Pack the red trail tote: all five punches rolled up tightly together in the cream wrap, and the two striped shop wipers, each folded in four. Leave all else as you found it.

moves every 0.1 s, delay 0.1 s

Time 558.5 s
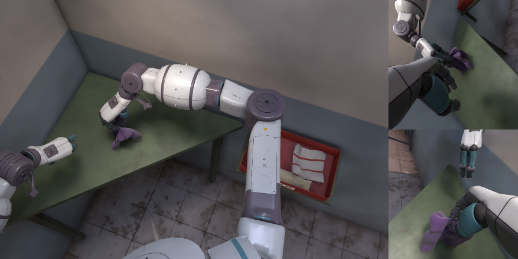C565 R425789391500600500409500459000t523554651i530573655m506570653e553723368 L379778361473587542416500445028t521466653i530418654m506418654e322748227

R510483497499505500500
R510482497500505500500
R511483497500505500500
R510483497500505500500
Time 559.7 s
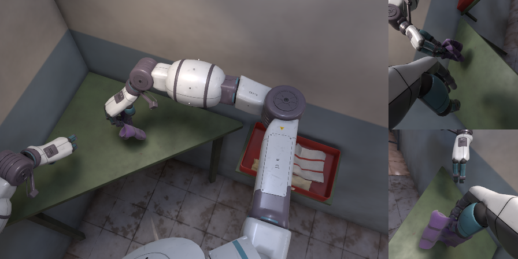C565 R433777389500600500405500470000t523554651i530573655m506570653e564716366 L379778361473587542416500445028t521466653i530418654m506418654e322748227

hold
hold
R500500500501500500500
hold
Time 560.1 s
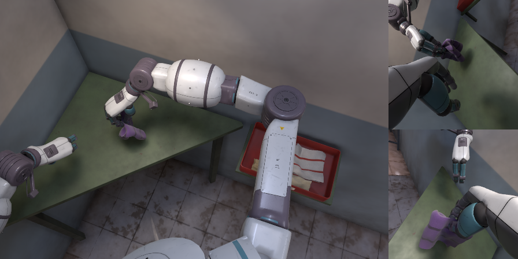C565 R433777389500600500405500470000t523554651i530573655m506570653e564716366 L379778361473587542416500445028t521466653i530418654m506418654e322748227

hold
hold
hold
hold
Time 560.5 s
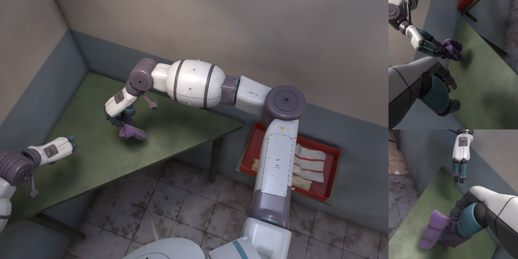C565 R433777388500600500405500470000t523554651i530573655m506570653e564715366 L379778361473587542416500445028t521466653i530418654m506418654e322748227

hold
R507499500500502500500
R514499501500504500500e514495496
R524499501501505500500e526494492
R530499500501506500500e532495489
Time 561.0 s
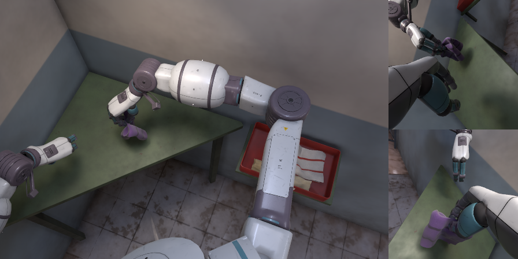C565 R436776389500600501403500474000t523554651i530573655m506570653e567715365 L379778361473587542416500445028t521466653i530418654m506418654e322748227

R534499501501508500500e535497487
R534498502501508501500e534496486
R534500501501507500500e534497485
R534499501501507500500e533497484
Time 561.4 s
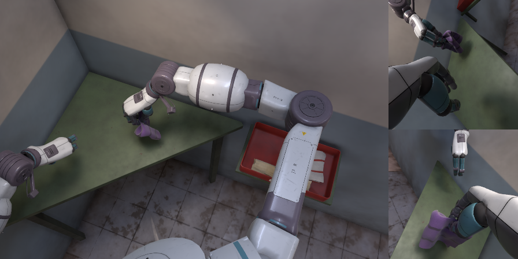C565 R452776390500600503401500485000t523554651i530573655m506570653e584713358 L379778361473587542416500445028t521466653i530418654m506418654e322748227

R534499501500508500500e532497483
R534499501500508500500
R533499501501507500500
R533500501501507500500
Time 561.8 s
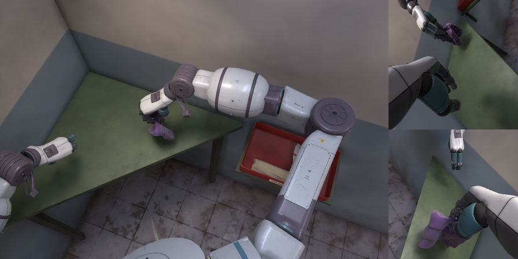C565 R464776390500600504400500495000t523554651i530573655m506570653e594712353 L379778361473587542416500445028t521466653i530418654m506418654e322748227

R533499501501508500500
R534500501501508500500
R534502500501506500500e528498478
R534503500501506500500e526498478
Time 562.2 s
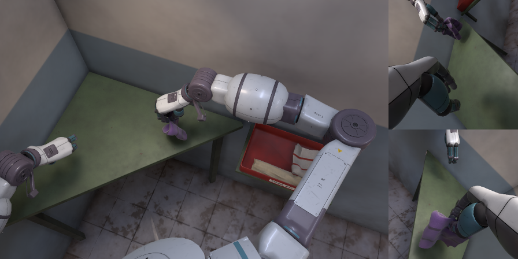C565 R478776391500600506400499506000t523554651i530573655m506570653e607712344 L379778361473587542416501445028t521466653i530418654m506418654e322748227

R533504500502506500500e527500476
R533504499502506501500e526502475
R533504499501506501500
R534504499501506501500
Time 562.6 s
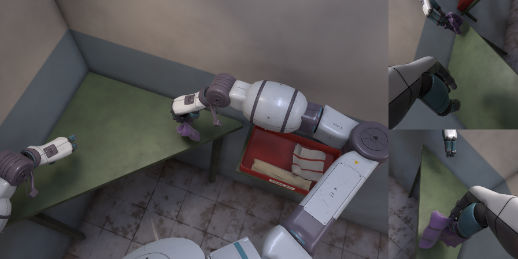C565 R492777391499600508401498515000t522554651i530573655m506570653e618712335 L379778361473587542416500445028t521466653i530418654m506418654e322748227

R534504500501505500500
R534505499501505500500
R533505499501506501500
R533504499502506501500
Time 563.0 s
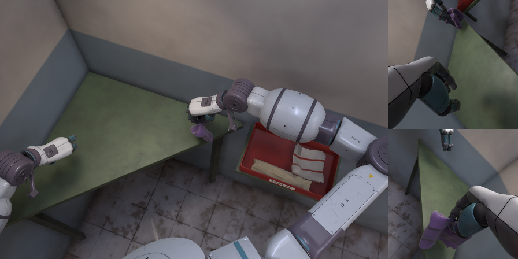C565 R506779391499600510403497522000t522554651i530573655m506570653e627713324 L379778361473587542416500445028t521466653i530418654m506418654e322748227

R534504499502506501500
R534504499502506500500
R533505499501506500500
R532504500501506501500
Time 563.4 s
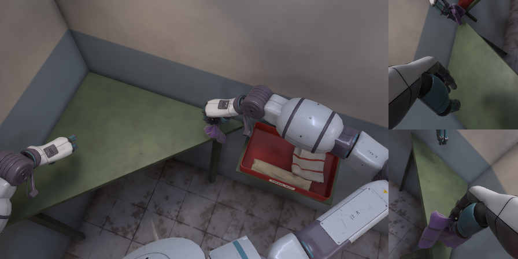C565 R520781390499599513405495531000t522554651i530573655m506570653e636714312 L379778361473587542416500445028t521466653i530418654m506418654e322748227

R527503500501505501500
R520503499501503500500
R510502499
hold
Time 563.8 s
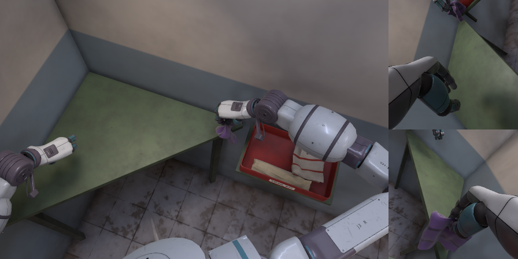C565 R530782390498599514407493536000t522554651i530573655m506570653e641714302 L379778361473587542416500445028t521466653i530418654m506418654e322748227

hold
hold
hold
R504501499500500501500
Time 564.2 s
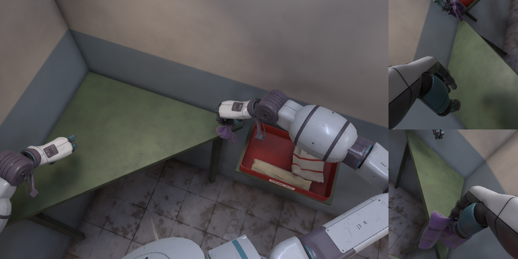C565 R530782390499599514407494536000t522554651i530573655m506570653e641714302 L379778361473587542416500445028t521466653i530418654m506418654e322748227

R509503497
R515506495501500502500
R518508494501500502500
R520509493501500503500
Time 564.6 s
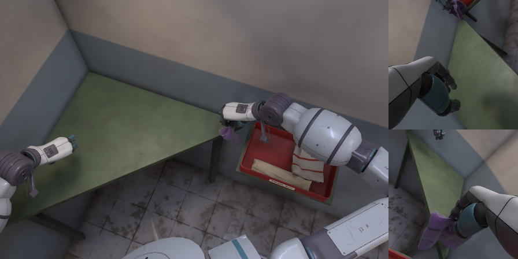C565 R535784389496599515407491536000t522554651i530573655m506570653e643714298 L379778361473587542416500445028t521466653i530418654m506418654e322748227

R520509493
R521509493501500502500e508502479
R521508493501500502500e507503479 Le500497501
R520508492501500503500
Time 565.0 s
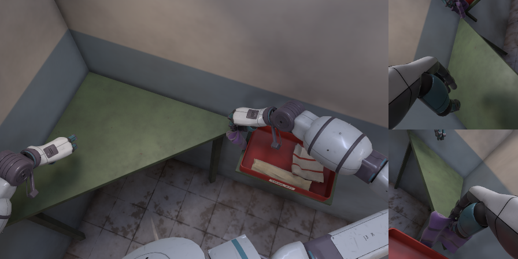C565 R543788386493598516407488536000t522554651i530573655m506570653e646714290 L379778361473587542416500445028t521466653i530418654m506418654e322748227

R520506493501500503500
R521510491500499502500
R520508492501499502500
R520507491501500503500
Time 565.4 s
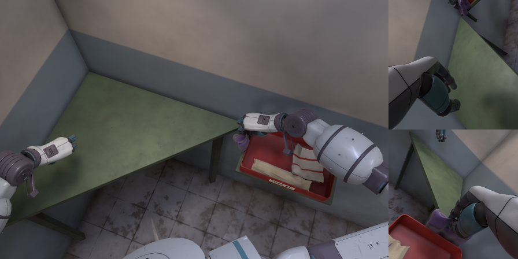C565 R551791383489598517408484535000t522554651i530573655m506570653e649714281 L379778361473587542416500445028t521466653i530418654m506418654e322747227

R520507491501500503500
R521508491
R520508492501500502500
R520509492501500503500
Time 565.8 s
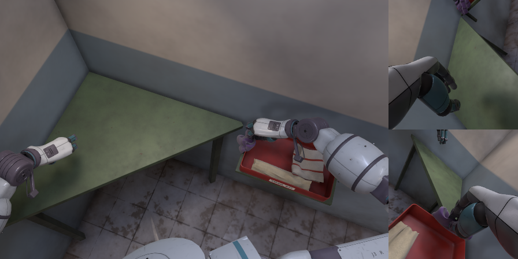C565 R560794380486597519408480534000t522554651i530573655m506569653e651715273 L379778361473587542416500445028t521466653i530418654m506418654e322747227

R520510492
R520511492500499502500
R519510492501499503500
R519510492501500503500e502510481
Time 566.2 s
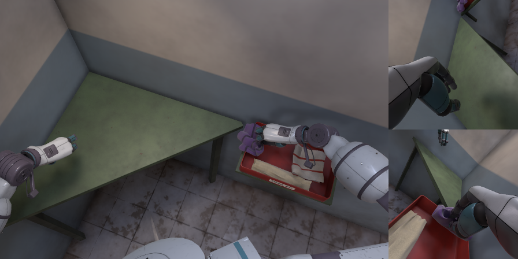C565 R568798377482596520409476533000t522554651i530573655m506569653e652716266 L379778361473587542416500445028t521466653i530418654m506418654e322747227

R519510492501500502500e501512483
R519512492e501508485
R517513493
R516514493
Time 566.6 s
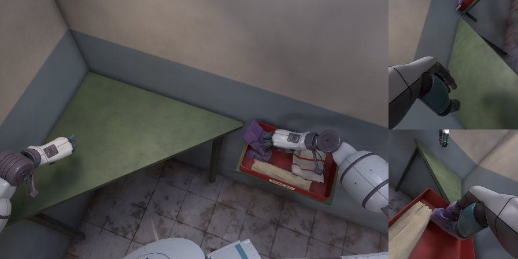C565 R575802373479595522410473533000t522554651i530573655m506569653e652721259 L379778361473587542416500445028t521466653i530418654m506418654e322747227

R516514493
R517514493
R516514494
R513511495
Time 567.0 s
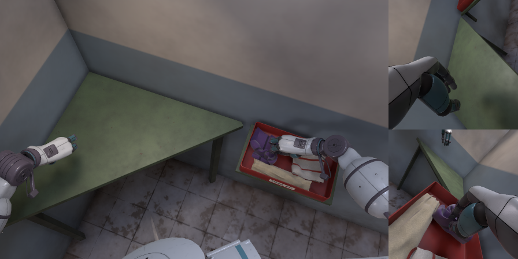C565 R582808371479595521410473533000t522554651i530573655m506569653e652722255 L379778361473587542416500445028t521466653i530418654m506418654e322747227

R509508496
R505505497
R502502499
hold
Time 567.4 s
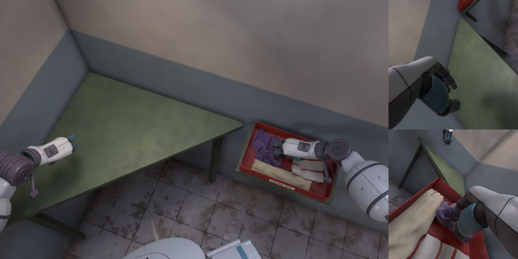C565 R585811369479595522410473533000t522554651i530573655m506569653e652724253 L379778361473587542416500445028t521466653i530418654m506418654e322747227

hold
R501502500t502518492
R503503499t501512495i499486495m500496498
R504503499t500497500i499496498m499503500
R504502498t499491502i500499500m499503501
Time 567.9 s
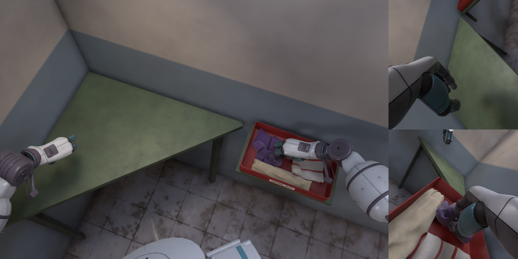C565 R586812369479595521410473533000t522553651i530573654m506570653e652724253 L379778361473587542416500445028t521466653i530418654m506418654e322747227

R505501498t499486502i500504500m500507501
R506499498t500489502i500504501m500504502
R505498498t500492501i500507501m500505501
R504498498t500494500i500507500m500506500
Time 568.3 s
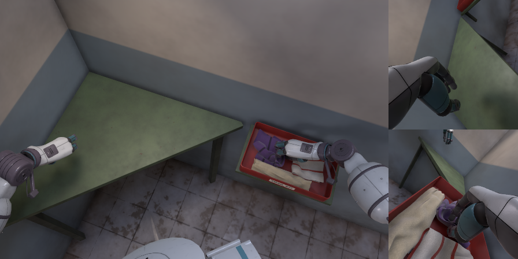C565 R588812368479595522410473533016t521540653i530576655m506576655e652724251 L379778361473587542416500445028t521466653i530418654m506418654e322747227

R504497498t500492500i500508500m500509500
R504495499t500491500i500509500m500510500
R503494499t500493500
R503493499
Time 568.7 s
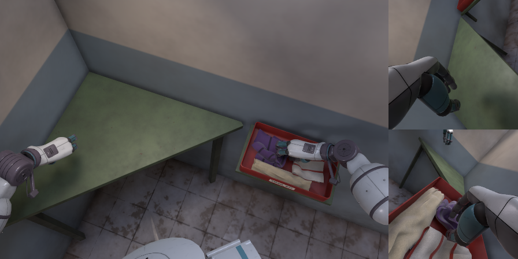C565 R590810368479595522410473533036t521530653i530586655m506586654e652724250 L379778361473587542416500445028t521466653i530418654m506418654e322747227

R504490498
R504487498
R504484498
R505481499
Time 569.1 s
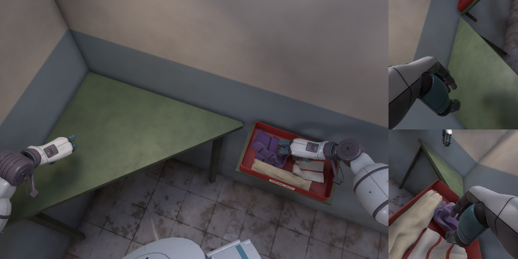C565 R591806367479595521410473533040t521528653i530588655m506588654e652723247 L379778361473587542416500445028t521466653i530418654m506418654e322747227

R504480499
R502480499
R501484500
R500489500
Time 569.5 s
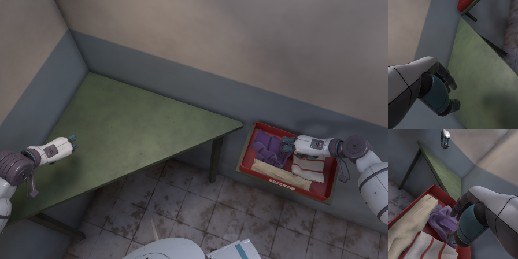C565 R593797366479595522410473533040t521528653i530588655m506588654e652721245 L379778361473587542416500445028t521466653i530418654m506418654e322747227

R500494500
hold
hold
hold
R497501502500502499500i500499500
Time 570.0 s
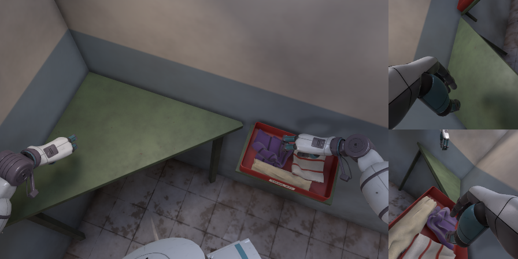C565 R593795366479595521410473533040t521528653i530588655m506588654e652721244 L379778361473587542416500445028t521466653i530418654m506418654e322747227

R492502505500503498500t500501500i500498500m500499500
R487502508500505496500
R484502510500507494500t500502500i500498500m500498500
R482503511500508493500t500503500i500497500m500499500
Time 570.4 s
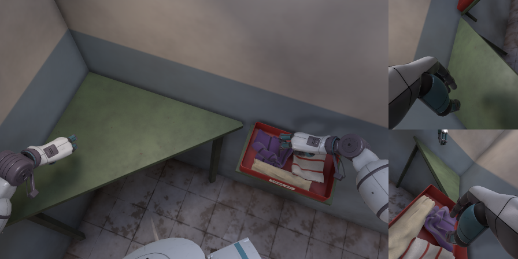C565 R589796369484596522410477538038t521529653i530586655m506587654e653718246 L379778361473587542416500445028t521466653i530418654m506418654e322747227

R482503511500508493500t501506499i500495499m500498500
R482503511500508494500t501500500i500499500m500499500e500482518
R482502511500508494500t500503499i500497499m500498499
R482502511500508493500t500499500i500501500m500499500
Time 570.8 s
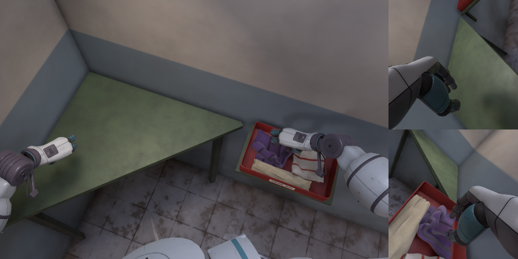C565 R583798373496597522414486549032t522532653i530583655m506585654e653710253 L379778361473587542416500445028t521466653i530418654m506418654e322747227

R482503511500508494500t500501500i500499500
R484509511501506496500t500505500i500497500m500499500
R488515510501503497500t500498500i500501500m500501500
R492521509t500503500i500498500m500498500
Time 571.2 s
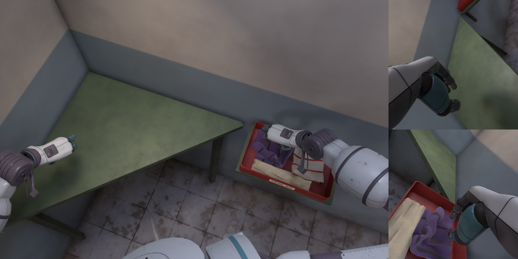C565 R576801378506597522418492557027t522535653i530581654m506584654e652704264 L379778361473587542416500445028t521466653i530418654m506418654e322747227

R495523507t500498500i500502500m500499500
R497521503500501500500
R498515500
R499507497
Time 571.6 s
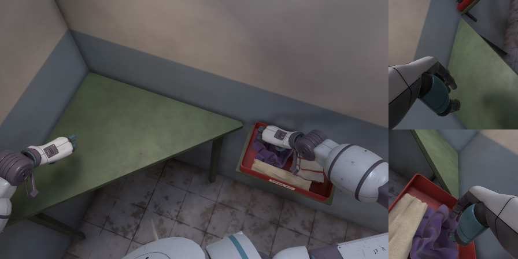C565 R574810380507597522419493558029t522533653i530582654m506583654e651705272 L379778361473587542416500445028t521466653i530418654m506418654e322747227

R499502496
R497500493
R496500492
R496499491
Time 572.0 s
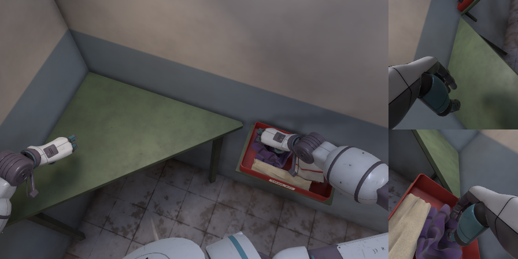C565 R573811378507597522419493558030t522533653i530583654m506583654e651705271 L379778361473587542416500445028t521466653i530418654m506418654e322747227

R496499491
R496499490
R496500491
R496500491
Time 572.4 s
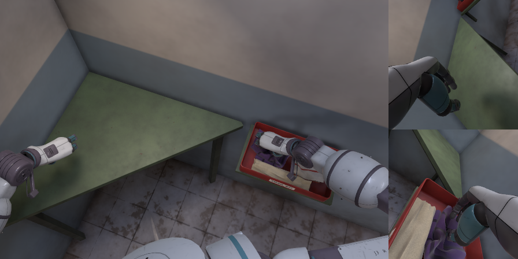C565 R572810374507597522419493558030t522533653i530583654m506583654e651704270 L379778361473587542416500445028t521466653i530418654m506418654e322747227

R495500491e501502494
R495499491e501501494
R496499491e501500494
R496500491e501501494
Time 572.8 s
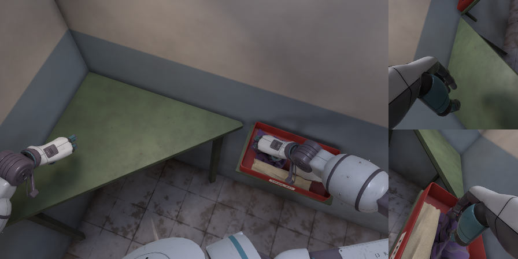C565 R570810370508597522419493558030t522533653i530583654m506583654e651704267 L379778361473587542416500445028t521466653i530418654m506418654e322747227

R496502492
R497503494
R498502495
R499497497
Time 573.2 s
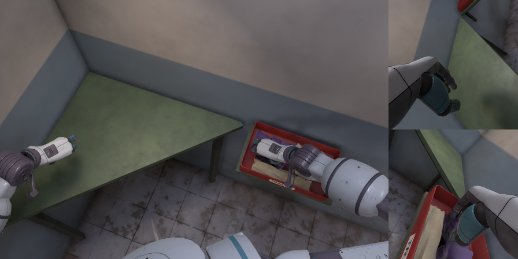C565 R569811368508597522419493558030t522533653i530583654m506583654e652705265 L379778361473587542416500445028t521466653i530418654m506418654e322747227

R500490499
R501483499 L500500500
R504480499500499501500
R510481498500497501500e500489487
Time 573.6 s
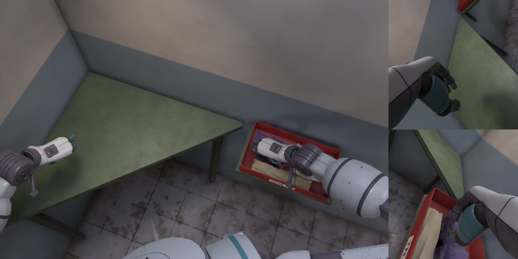C565 R569806367507597522419493558030t522533653i530583654m506583654e652704263 L379778361473587542416500445028t521466653i530418654m506418654e322747227

R516483498500496502500e500490484
R519484497500496503500e500493481
R519485497500496503500e501499478
R519485497500495503500
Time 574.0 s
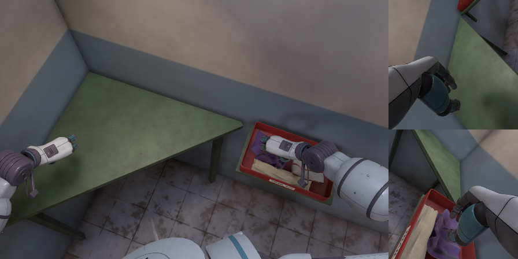C565 R575799366503597523416490553030t522533653i530583654m506583654e652699256 L379778361473587542416500445028t521466653i530418654m506418654e322747227

R518485497500495503500
R518485497500495503500
R518486497499496503500
R515488497499496502500
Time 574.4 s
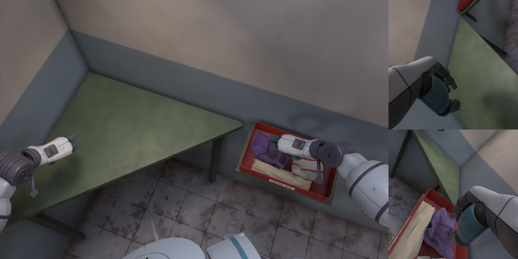C565 R582792364497597523413486547030t522533653i530583654m506583654e652703247 L379778361473587542416500445028t521466653i530418654m506418654e322747227

R511492498500497501500
R505496500
R502499500
hold
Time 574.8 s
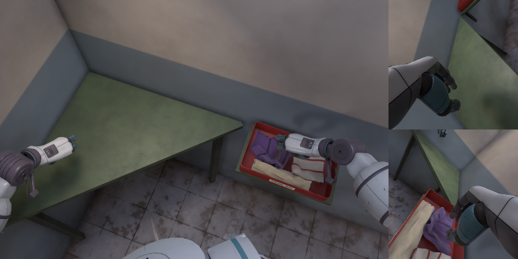C565 R586789364494597523412484544030t522533653i530583654m506583654e652706242 L379778361473587542416500445028t521466653i530418654m506418654e322747227

hold
R498502504501499500500i500501500
R495504507502499499500t500498500i500502500m500502500
R493507512504498497500
R491508514506497496500t500497500i500502500m500502500
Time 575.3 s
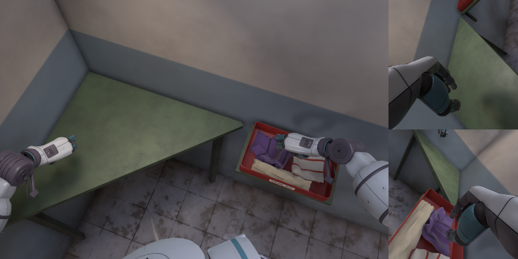C565 R585790365495597524411484543031t522533653i530584654m506584654e652706244 L379778361473587542416500445028t521466653i530418654m506418654e322747227

R490509515507497496500
R490509515507497497500i500502500m500502500
R491509516507497497500
R490509516506497496500t500498500i500502500m500502500
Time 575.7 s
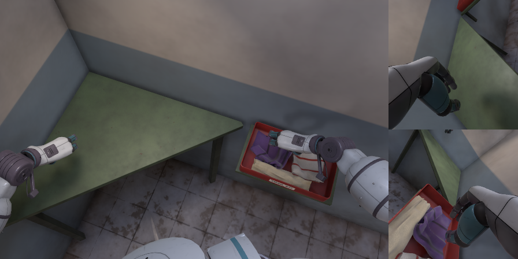C565 R581793372499595532409486538036t521530653i530586654m506586654e653707251 L379778361473587542416500445028t521466653i530418654m506418654e322747227

R490509516506497496500
R490509516507497496500t500497500i500502500m500502500
R491509515507497496500
R491510514506497497500
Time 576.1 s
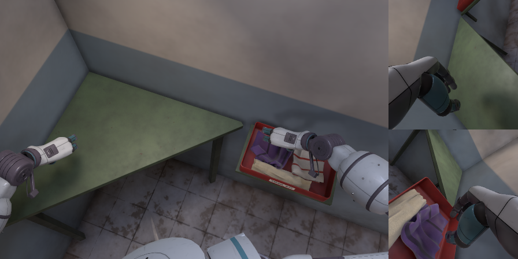C565 R577797379502591541406487533040t521528653i530588654m506588654e652707259 L379778361473587542416500445028t521466653i530418654m506418654e322747227

R495513513504498498500t500499501
R500516511503499499500t500500501
R503518510
R504518509
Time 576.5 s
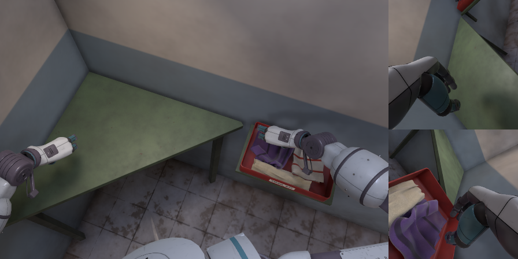C565 R575803384504588546405489529042t521526653i530589654m506589654e652708266 L379778361473587542416500445028t521466653i530418654m506418654e322747227

R504515507
R502511505
R501505503
hold
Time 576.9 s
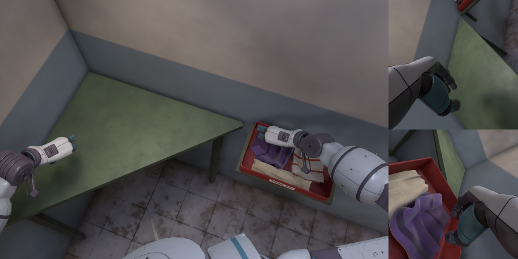C565 R576809388503588547405488529042t521527653i530589654m506589654e651711270 L379778361473587542416500445028t521466653i530418654m506418654e322747227

hold
R500500499
hold
hold
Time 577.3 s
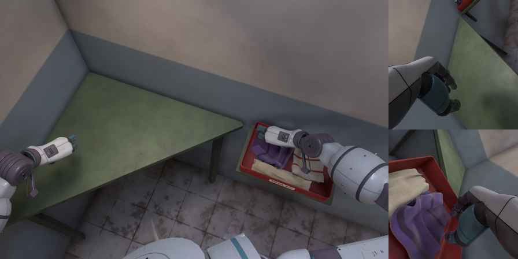C565 R577809388504588547405488529042t521527653i530589654m506589654e651711270 L379778361473587542416500445028t521466653i530418654m506418654e322747227

R500502500
R500504500m500499500
R501507500500499500500
R501508500t500501500i500499500
R501509500
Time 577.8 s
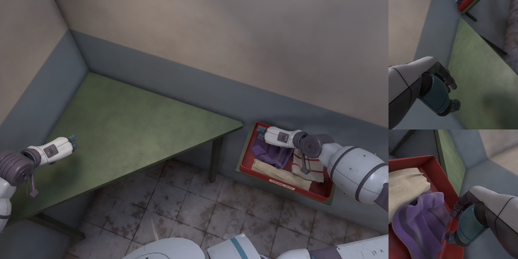C565 R577811388503588547405488529041t521527653i530589654m506589654e651712271 L379778361473587542416500445028t521466653i530418654m506418654e322747227

R501509500
R501507500
R501505499500499500500
R500503499
